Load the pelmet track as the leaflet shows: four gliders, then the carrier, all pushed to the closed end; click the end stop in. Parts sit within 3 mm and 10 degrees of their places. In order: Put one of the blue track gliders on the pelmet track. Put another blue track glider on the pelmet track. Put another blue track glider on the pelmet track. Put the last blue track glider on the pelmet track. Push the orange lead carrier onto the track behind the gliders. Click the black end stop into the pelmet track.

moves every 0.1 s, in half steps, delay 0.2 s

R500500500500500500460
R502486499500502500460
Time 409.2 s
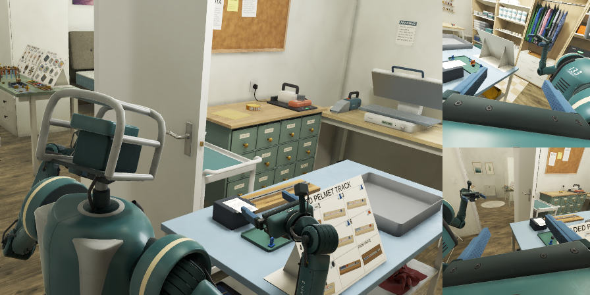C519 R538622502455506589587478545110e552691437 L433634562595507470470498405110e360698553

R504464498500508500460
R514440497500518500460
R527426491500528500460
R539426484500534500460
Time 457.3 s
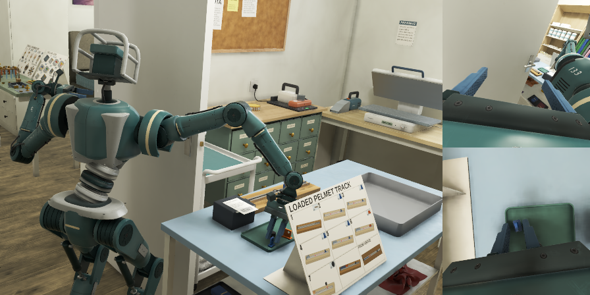C519 R561697587475591468421500561026e523598628 L362619744600507502502498400110e296683712

hold
R500500500
hold
hold
hold
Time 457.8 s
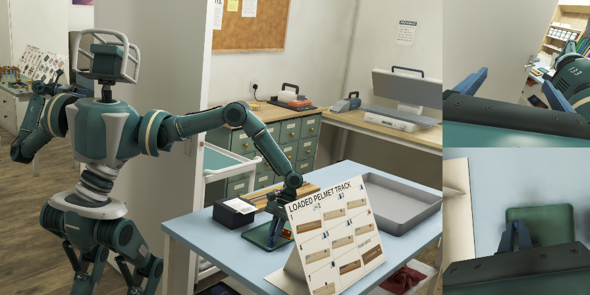C519 R561697587475591468421500561006e523598628 L362619744600507502502498400110e296683712

hold
hold
R500478500500498500500
R501454502500496500500
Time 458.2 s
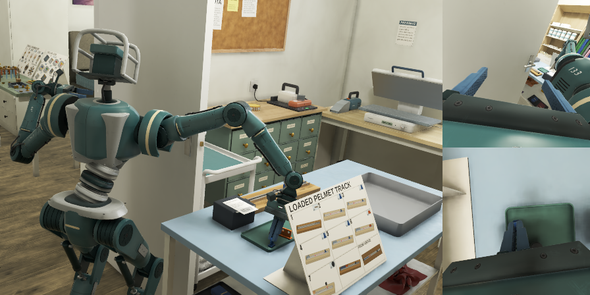C519 R561697587475591468421500561004e523598628 L362619744600507502502498400110e296683712

R505438507500482500500
R508438514500470500500
R512444525500464500500
R516450534500462500500
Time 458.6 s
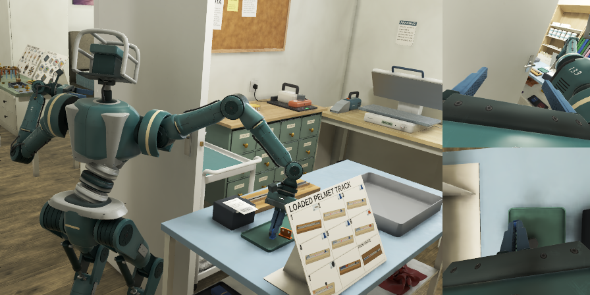C519 R562687588478591465415500553004e520592629 L362619744600507502502498400110e296683712

R519456542501462502500
R520460548501462502500
R521468552502462499500
R523472556502462499500
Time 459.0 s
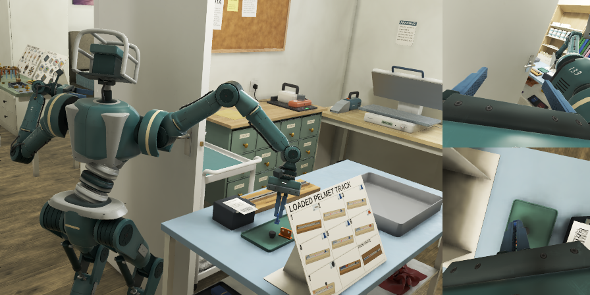C519 R565676595488591461404500528004e515582633 L362619744600507502502498400110e296683712

R523476557500462500500
R522478558500462500500e484480509
R522480560502462499500
R525482561502462499500
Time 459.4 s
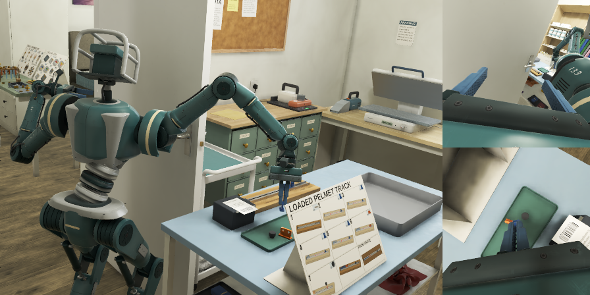C519 R570671608500591459400500499004e511577637 L362619744600507502502498400110e296683712

R525486561500462500500
R523488562500462500500
R523488562500462500500
R524490564502462499500
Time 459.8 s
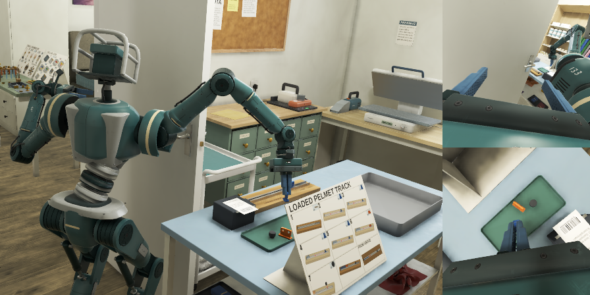C519 R575667621512591461404500471004e508573639 L362619744600507502502498400110e296683712

R524492564503462501500e498500496
R523494566501462502500e502506480
R525494566500462500500e508514467
R525494566502462499500e508514473
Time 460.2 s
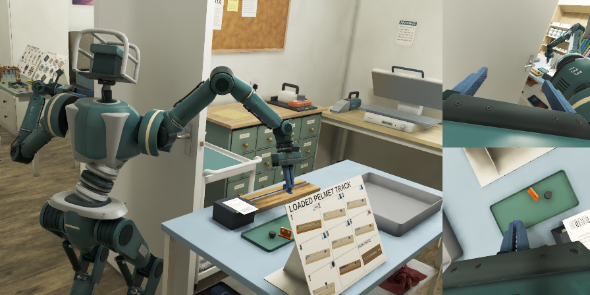C519 R580665634522591466416500445004e507572640 L362619744600507502502498400110e296683712

R524496564502462499500e511512489
R523498566500462500500e511512500
R523500566500462500500
R523500566500462500500
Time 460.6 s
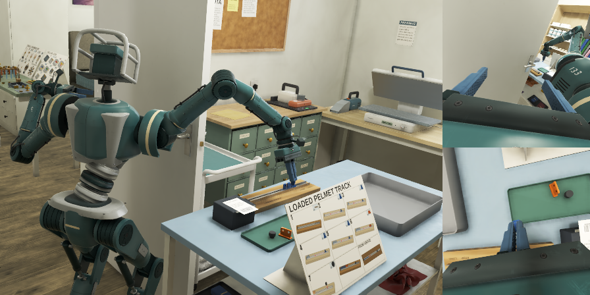C519 R585664648531591474435500424004e509575636 L362619744600507502502498400110e296683712

R523500566502462499500
R521502567502462499500
R521504567502462499500
R521504567500460500500
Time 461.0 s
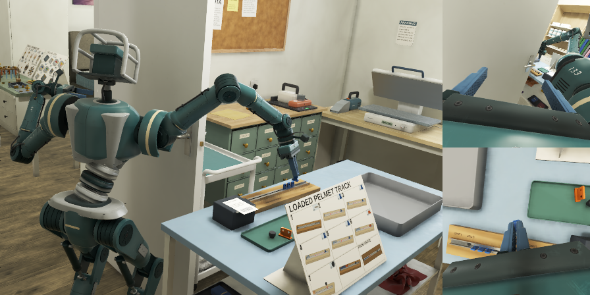C519 R590664663537591483459500409004e512578637 L362619744600507502502498400110e296683712

R522506564500460500500
R520508565502462499500
R520508565502462499500
R521510567500462500500
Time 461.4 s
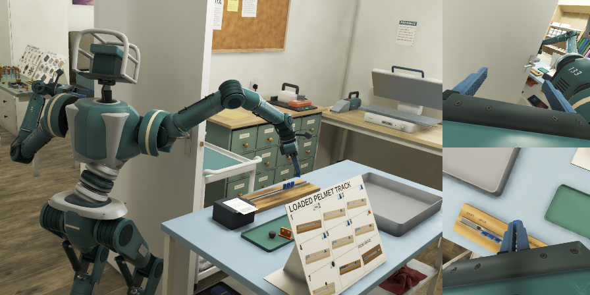C519 R594665677540591494486499401004e517584638 L362619744600507502502498400110e296683712

R521512567500462500500
R518514566502462499500
R518516564502462499500
R518518564502462499500
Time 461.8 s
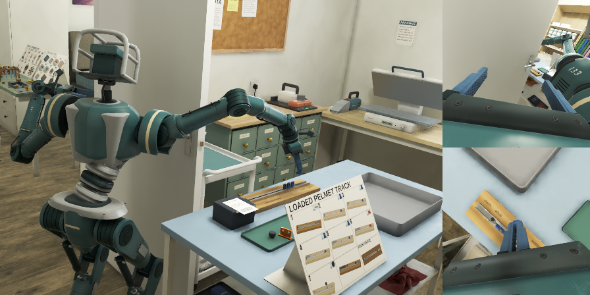C519 R598667691540592505514500401004e522591641 L362619744600507502502498400110e296683712

R517524562500462500500
R516528560500460500500
R516534556502460499500
R513540549502462499500
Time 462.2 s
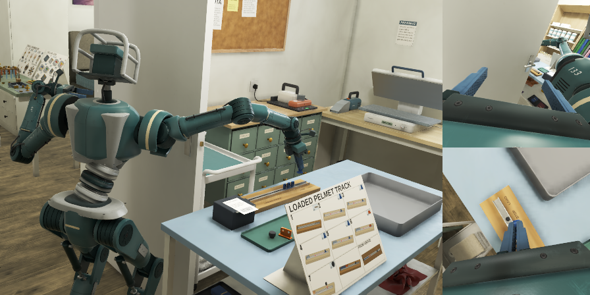C519 R602671704537592516542499409004e527600646 L362619744600507502502498400110e296683712

R507540534502470499500
R503538518502478499500
R501538508500486500500
R501540502
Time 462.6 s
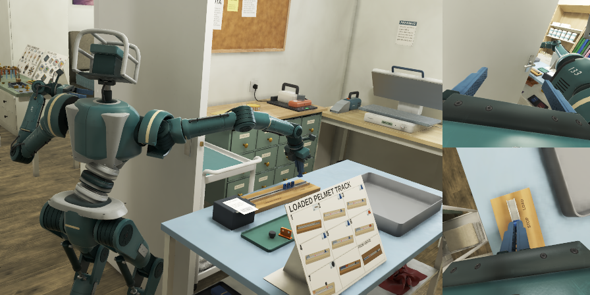C519 R604680713532591525563500422004e530609653 L362619744600507502502498400110e296683712

R500526500
hold
hold
R498500501
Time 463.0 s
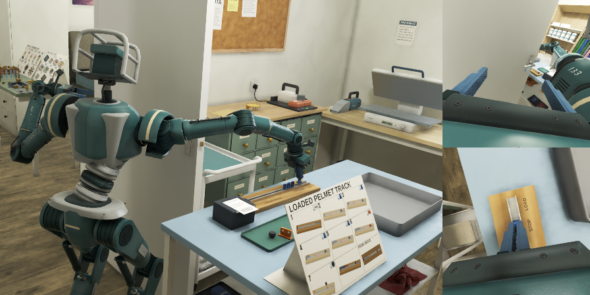C519 R604686714531591526566500425004e531613655 L362619744600507502502498400110e296683712

hold
R500502500
R501508502
R499514503
R499514503
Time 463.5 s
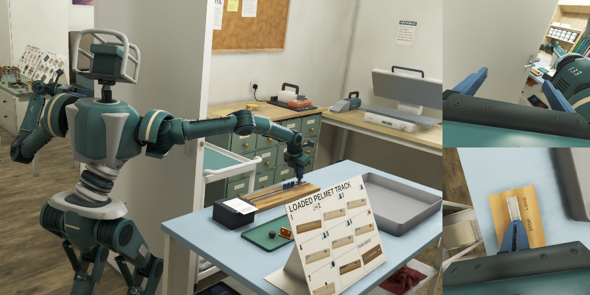C519 R604686714531591526566500425004e531613655 L362619744600507502502498400110e296683712

R500510500
R500508500
R500510500
R500514500
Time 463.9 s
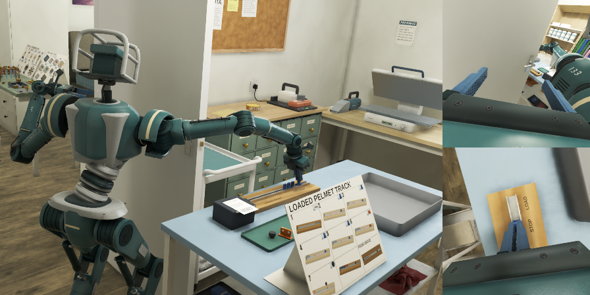C519 R604689714531591526566500425004e531614656 L362619744600507502502498400110e296683712

R500516500
R500510500
hold
hold
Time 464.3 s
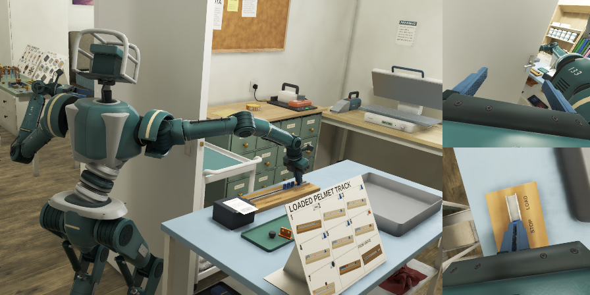C519 R604691714531591527566500425004e531615657 L362619744600507502502498400110e296683712

R486506486
R472504473
R461504464
R460504466
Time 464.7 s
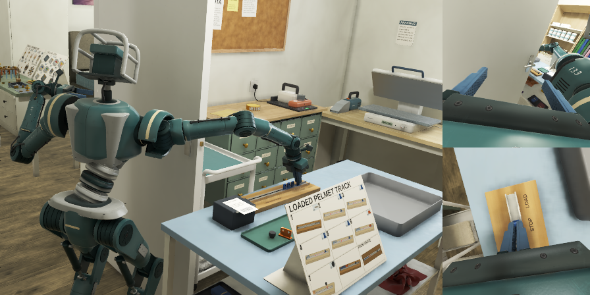C519 R603691713532591527566499425004e531614655 L362619744600507502502498400110e296683712

R471504477
R483506485499500503512
hold
R495504498
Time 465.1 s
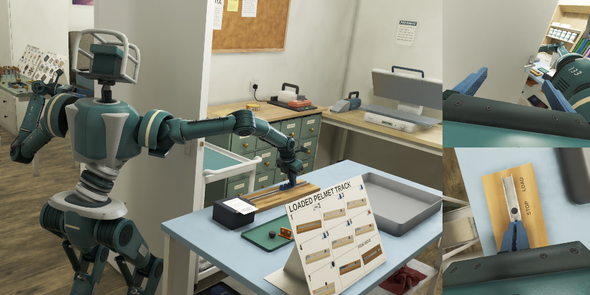C519 R596691707532591527566499425004e530610644 L362619744600507502502498400110e296683712

hold
hold
hold
hold
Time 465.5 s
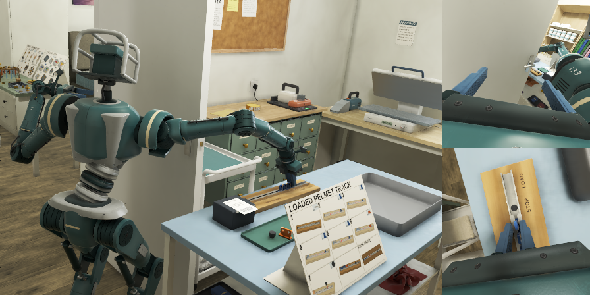C519 R595691707531591527566500425016e530610643 L362619744600507502502498400110e296683712

R501478497500500500518
R501456491500504500500e493476488
R494458464501514497500e485462469
R487474432501526497500
R484486409501534497500
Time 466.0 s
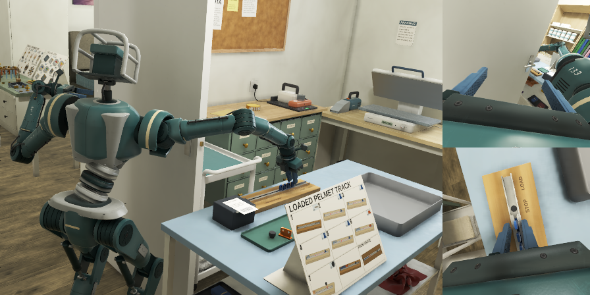C519 R596687706531591526565500424027e529608642 L362619744600507502502498400110e296683712

R484490403501536497500
R484494396501538497500
R483498395501538497500
R484498396501538497500
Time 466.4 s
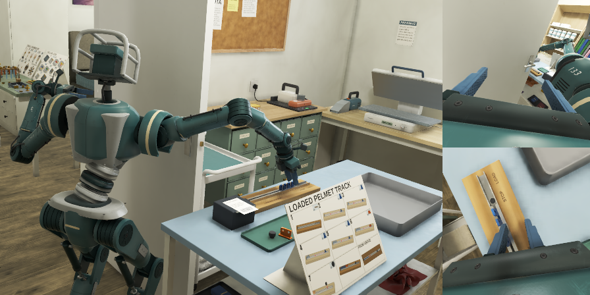C519 R593683689538590520547500412034e523597633 L362619744600507502502498400110e296683712

R482498397499538498500
R482498397499538498500
R482500397498536496500
R483500399498536496500
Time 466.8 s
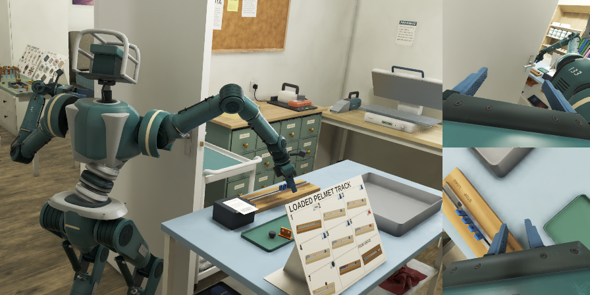C519 R589682666544589509520500402034e516585631 L362619744600507502502498400110e296683712

R483502399498536496500
R482502397498538496500
R482504397499538498500
R480506398499536498500
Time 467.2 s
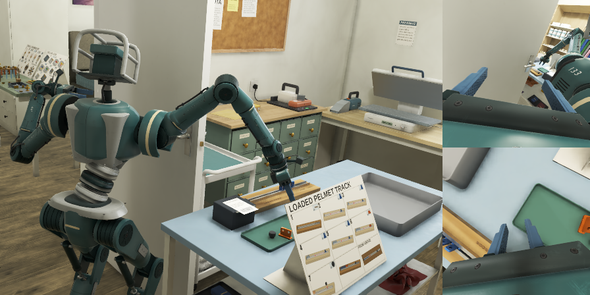C519 R585682645547588497493500400034e511578634 L362619744600507502502498400110e296683712

R480508398498536496500
R480508398497536497500
R481512400497536497500
R483518416497532497500
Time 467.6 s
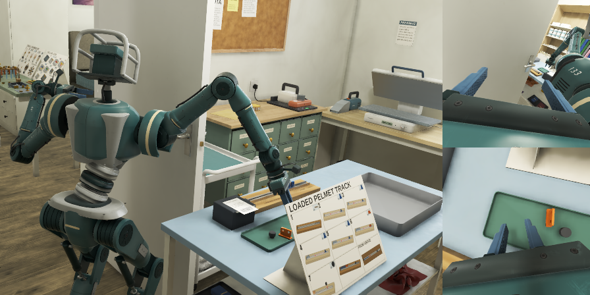C519 R581684623547587484467501406034e510576636 L362619744600507502502498400110e296683712

R488520438497526499500
R493514466497514499500
hold
R499502498500500500500
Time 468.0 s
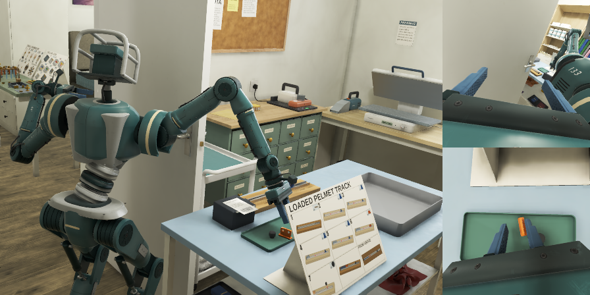C519 R578687605543586472446500416034e513579638 L362619744600507502502498400110e296683712

hold
R500500500
R501500502500500500492
R498504505
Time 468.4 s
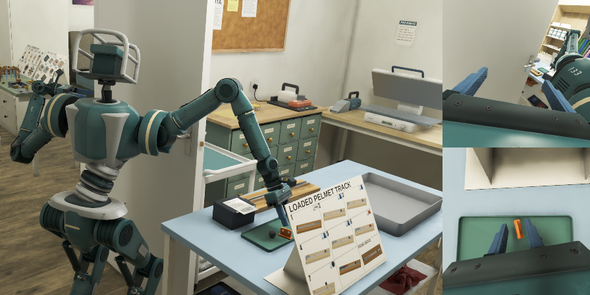C519 R577688603543586471444500417034e514580638 L362619744600507502502498400110e296683712

R494512507500498500500
R496524506
R499536503
R500534500
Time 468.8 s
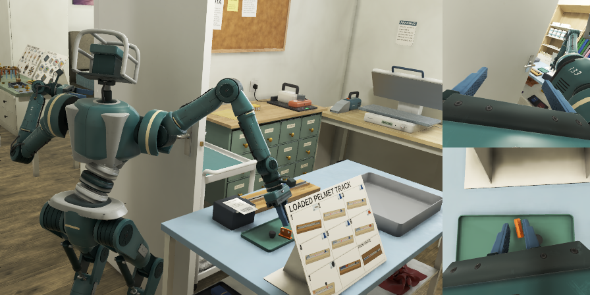C519 R577689604543586471445500417026e515581640 L362619744600507502502498400110e296683712

R500528500
R500514500
R500506500
R500500500
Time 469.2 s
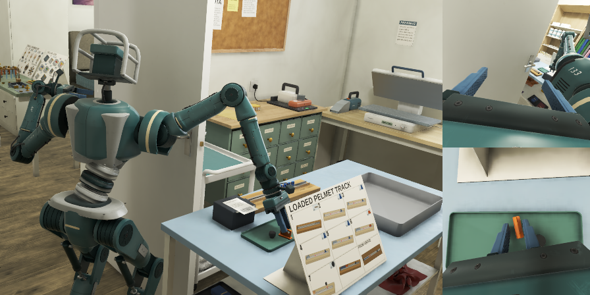C519 R577696605543586472445500417026e519586644 L362619744600507502502498400110e296683712

R500500500500500500474
hold
hold
hold
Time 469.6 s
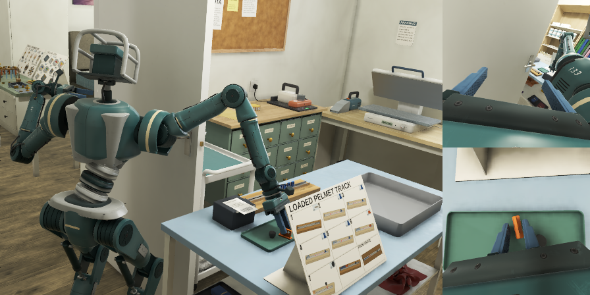C519 R577696605543586472445500417021e520587645 L362619744600507502502498400110e296683712

hold
hold
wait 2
R501476502
R503454512500496500500
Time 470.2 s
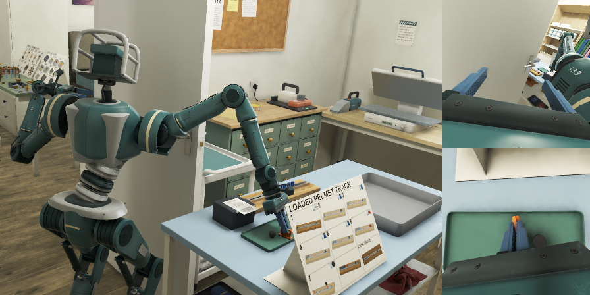C519 R577696605543586472445500417004e520587645 L362619744600507502502498400110e296683712

R513452547500482500500
R525466583500470500500
R532478604500464500500
R531484608500464500500
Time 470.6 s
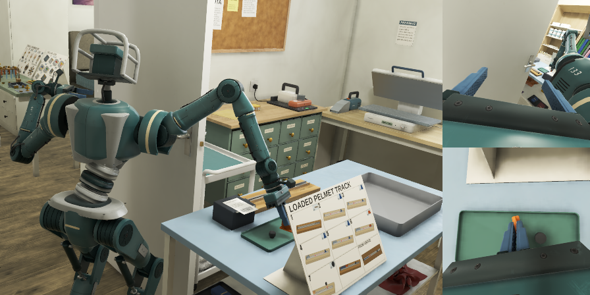C519 R578689609545586474450500414004e515581642 L362619744600507502502498400110e296683712

R531488608500464500500
R534490609500464500500
R532492610502462499500e503504481
R530494611503462501500e508510471
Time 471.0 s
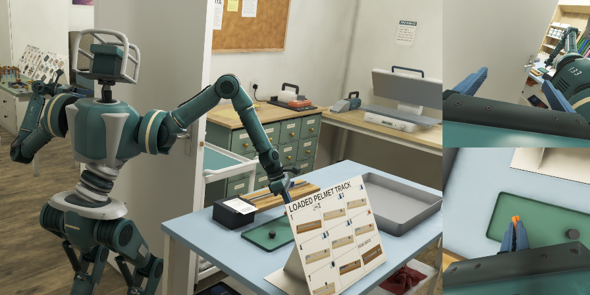C519 R584685631550586486474499404004e513578646 L362619744600507502502498400110e296683712

R531494608502464499500e514518471
R530494611500464500500e520526475
R530494611500464500500e522534476
R528496610502464499500e528544478
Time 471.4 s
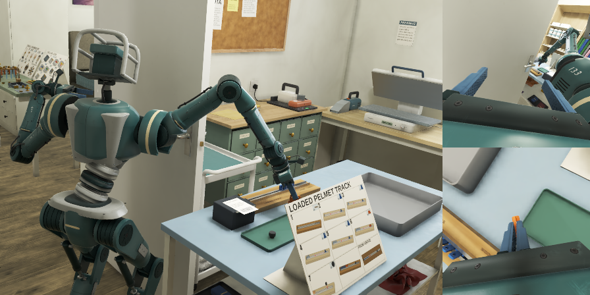C519 R591684655552586500501500400004e515580642 L362619744600507502502498400110e296683712

R528496610502462499500e532552483
R528496612500462500500e534558493
R528496612501462502500e536566503
R528496610502464499500e536572513
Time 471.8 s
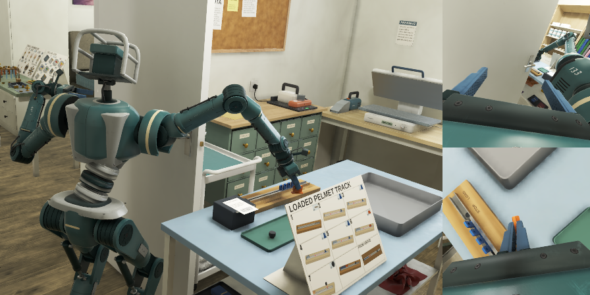C519 R597682678550586514527500404004e520589638 L362619744600507502502498400110e296683712

R528496605502464499500e531564533
R528496601502466499500e525552555
R523498588502470499500
R515502569502476499500
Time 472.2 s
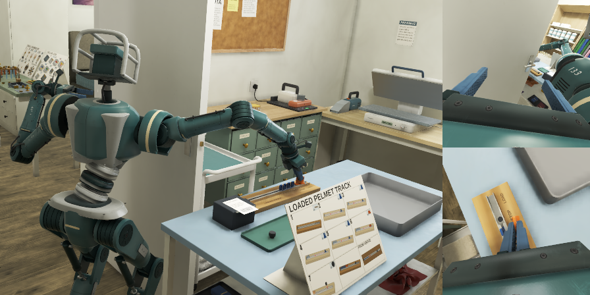C519 R603681701544586526552500415004e528603641 L362619744600507502502498400110e296683712

R508516540
R502532516500496500500
R502528504
R500512500
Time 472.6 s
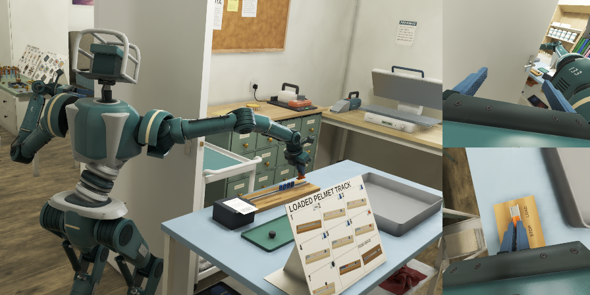C519 R607682716539586534565500424004e530611652 L362619744600507502502498400110e296683712

hold
hold
R502506499
R502512499500498500500
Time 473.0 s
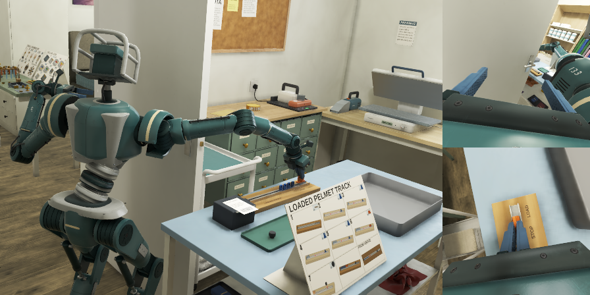C519 R607686716539586534566500425004e531612653 L362619744600507502502498400110e296683712

R499512498
R499510498
R500508500
R501510502
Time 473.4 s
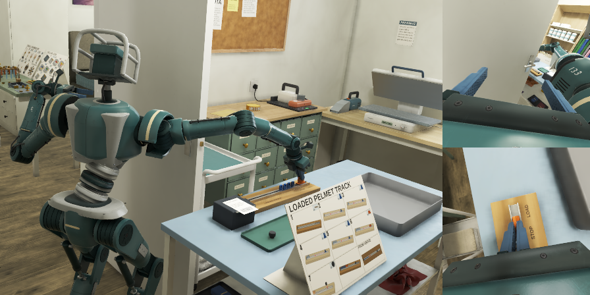C519 R607688716538586534566500425004e531613653 L362619744600507502502498400110e296683712

R500514500
R500516500
R500510500
hold
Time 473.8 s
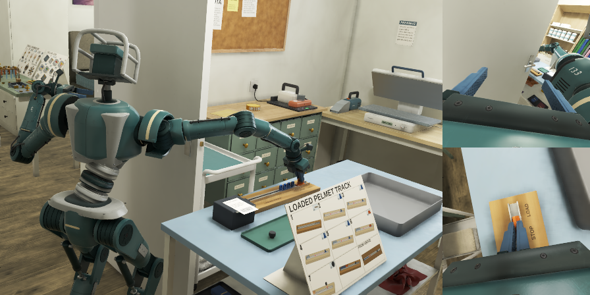C519 R607690716538586534566500425004e531614654 L362619744600507502502498400110e296683712

hold
R486504486
R469502472
R453502459
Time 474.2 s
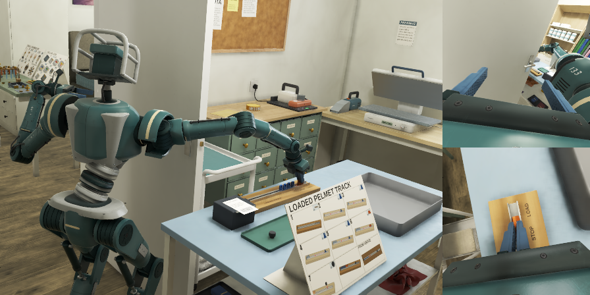C519 R607691716539586534566500425004e531615654 L362619744600507502502498400110e296683712

R444504454
R439504451
R437504446
R436504444
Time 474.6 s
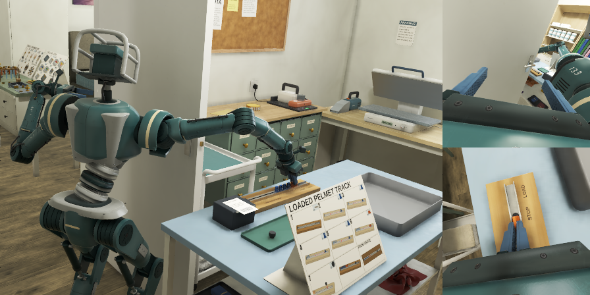C519 R597691707539585535566500425004e530609643 L362619744600507502502498400110e296683712

R438504443
R438504443
R438504443
R438504443
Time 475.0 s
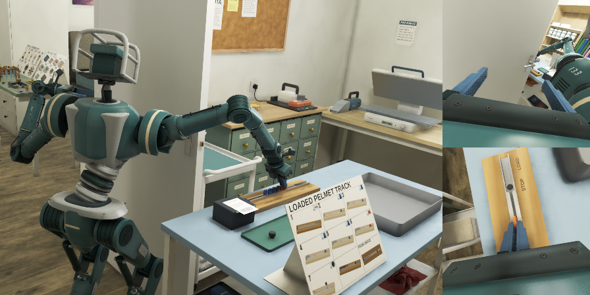C519 R584691696539585535566500425004e524596636 L362619744600507502502498400110e296683712

R442502448
R456502460
R472502475
R483502485
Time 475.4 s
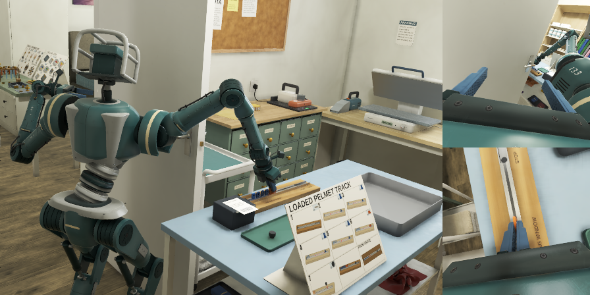C519 R571691684539586534566500425004e516583639 L362619744600507502502498400110e296683712

R489502489
hold
hold
hold
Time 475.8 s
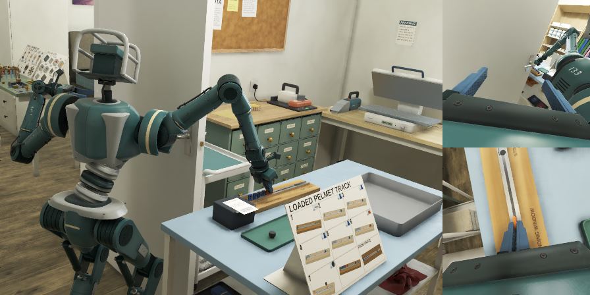C519 R568691682539585535567500425004e514579642 L362619744600507502502498400110e296683712

hold
R497502499
R501502502499502503512
hold
hold
